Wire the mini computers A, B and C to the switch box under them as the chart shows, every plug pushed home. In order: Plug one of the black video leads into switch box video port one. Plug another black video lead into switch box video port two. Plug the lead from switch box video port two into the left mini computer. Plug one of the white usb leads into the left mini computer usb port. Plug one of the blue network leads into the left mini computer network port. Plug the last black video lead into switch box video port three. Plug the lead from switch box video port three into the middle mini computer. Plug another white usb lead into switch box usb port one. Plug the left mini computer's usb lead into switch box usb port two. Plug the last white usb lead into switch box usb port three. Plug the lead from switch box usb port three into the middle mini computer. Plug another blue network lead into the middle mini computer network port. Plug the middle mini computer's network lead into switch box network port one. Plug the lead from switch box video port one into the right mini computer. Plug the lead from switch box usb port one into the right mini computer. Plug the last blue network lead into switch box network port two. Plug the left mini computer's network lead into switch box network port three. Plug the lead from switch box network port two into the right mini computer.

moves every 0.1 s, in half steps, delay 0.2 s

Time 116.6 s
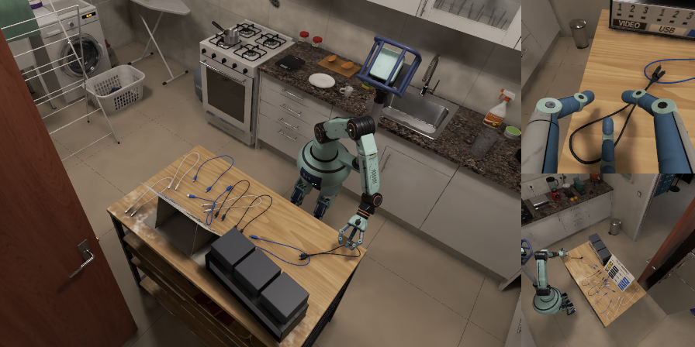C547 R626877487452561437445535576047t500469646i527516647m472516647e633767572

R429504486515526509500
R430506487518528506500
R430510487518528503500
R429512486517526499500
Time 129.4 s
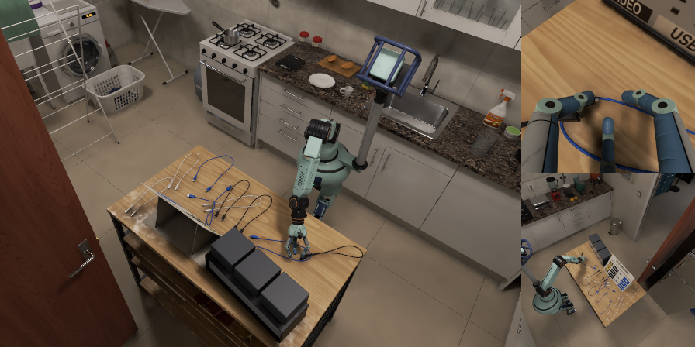C547 R569893482499577436413532539046t500469646i527516647m474515647e586774571

R488502473
R490502475m498503501
R497500471m497503501
R506500469
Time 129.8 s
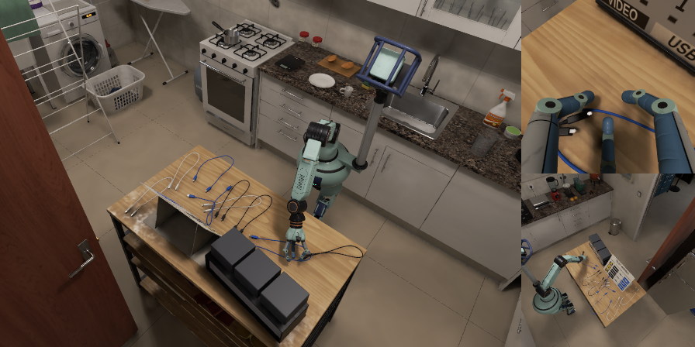C547 R566893477499577436413531539045t500469646i527516647m474515646e585777569

R513502469
R515502467
R519502469m496501501
R523502474
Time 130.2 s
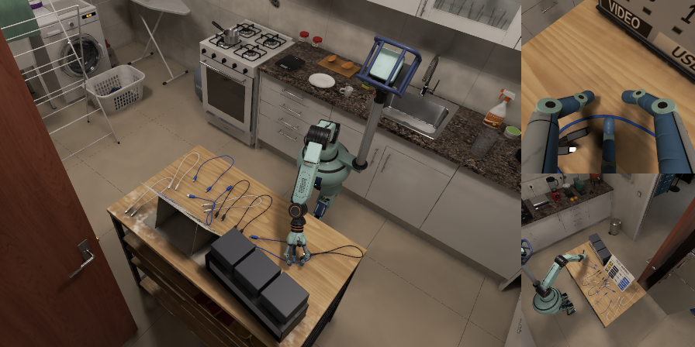C547 R568893471499577436413531539046t500469646i527516647m475516646e586780566

R527502476m495501501
R529502476
R528502477m494501502
R526502478m494500502
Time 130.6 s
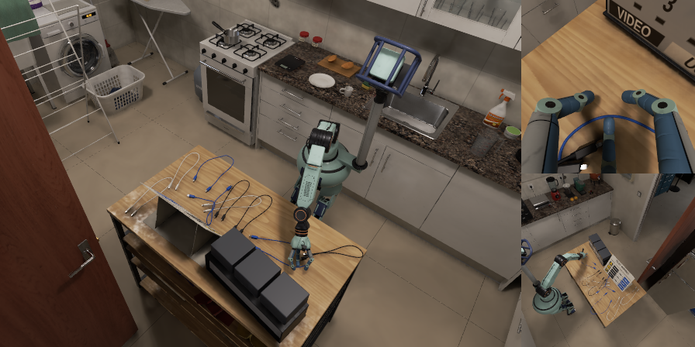C547 R572893465499577436413531539045t500469646i527516647m475516646e589782564

R522502482
R511502491m493500502
R502494499
R495480504
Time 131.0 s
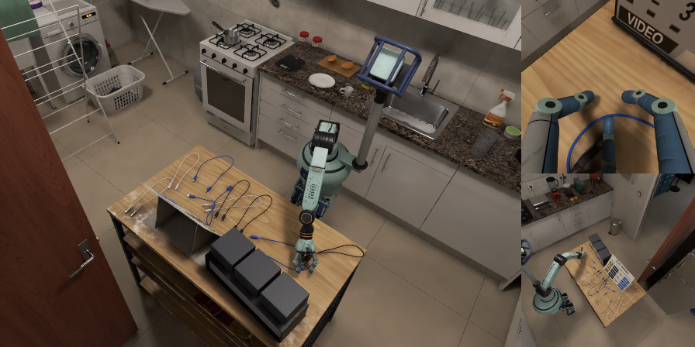C547 R577893462499577436413531539046t500469646i527516647m474516646e592783562

R495458504502500499500
R497440503m502500499
R500452503m504499499
R501482502m504499499
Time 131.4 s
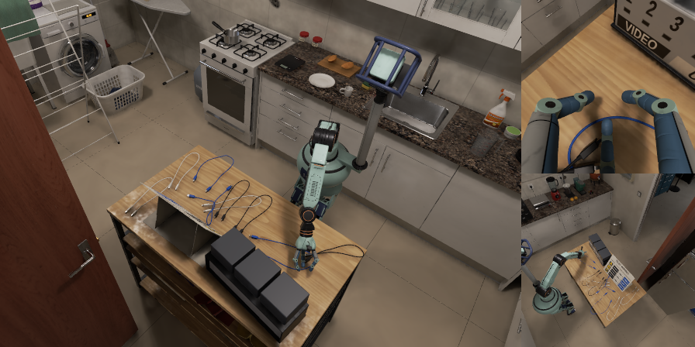C547 R576887462499577436413531539049t500469646i527516647m468516648e592780564

hold
R499500498
hold
hold
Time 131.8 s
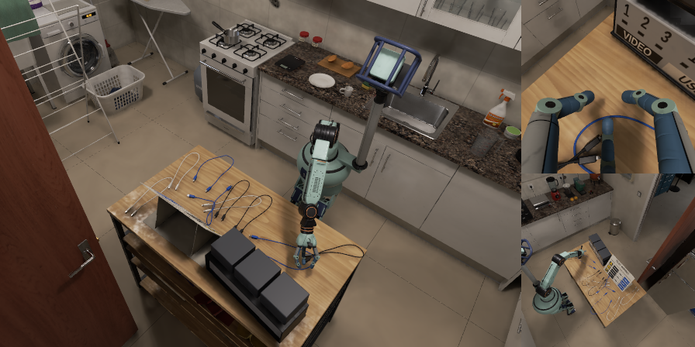C547 R576882462499577436413532539047t500469646i527516647m472515647e592777566

R504498505500506500500
R510496512500512503500
R511500520501518504500
R511502517501522504500
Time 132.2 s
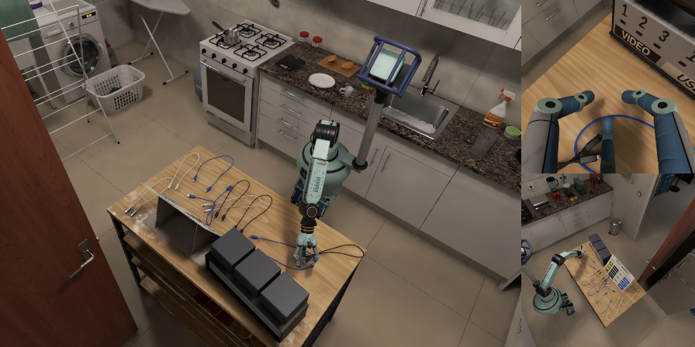C547 R576882463497577436415531542046t500469646i527516647m472515647e593776567

R513500513497520505500
R515504516497522505500
R515508521494530508500
R516508523492532509500
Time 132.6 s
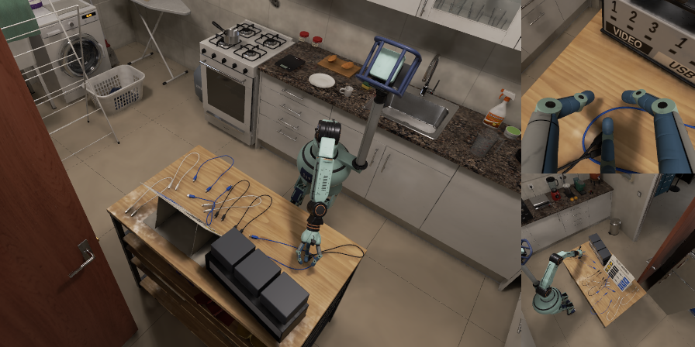C547 R579882466485576437421529554046t500469646i527516647m472515647e597773568

R519508523493534511500
R518508522495534512500
R516510520499534514500
R515510519504532515500
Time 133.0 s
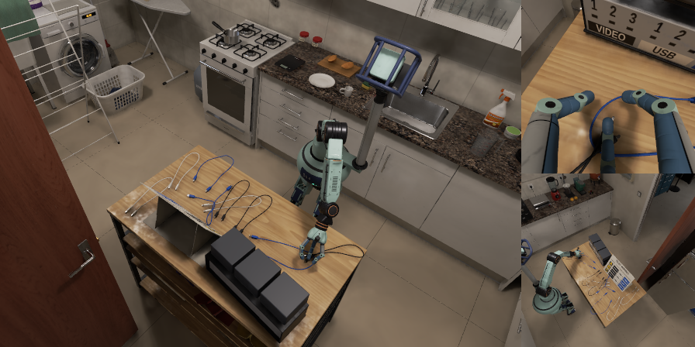C547 R582883471464570439434527570046t500469646i527516647m473515647e604772567

R515508519507534515500
R514508517510534512500
R513508515512534508500
R511508514514534504500
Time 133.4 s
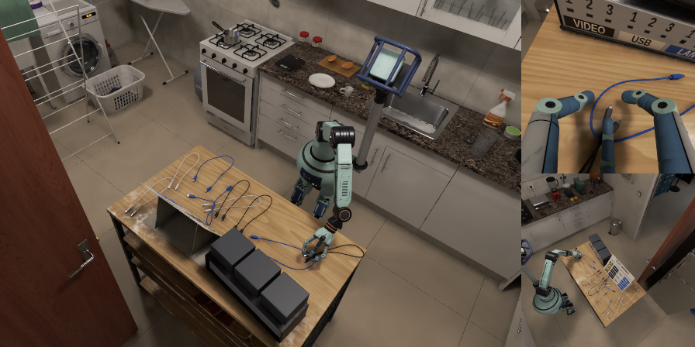C547 R584884476443567452451519585046t500469646i527516647m473515647e612776563

R513506513514534501500
R510508512514532499500
R509508511512528496500
R508508509511522494500
